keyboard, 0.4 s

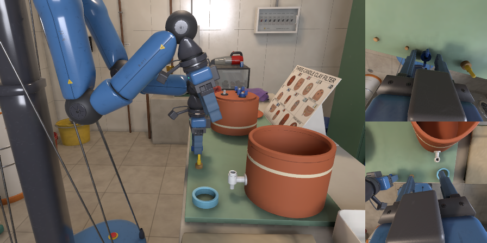R 75 196 627, 35 94 1, 13 -4 -99, 62. L 48 390 825, 0 100 0, 7 0 -100, 48. Base. Camera 1223, 0 33 94, 100 1 0

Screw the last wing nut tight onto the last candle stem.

L> f4 s1 x27
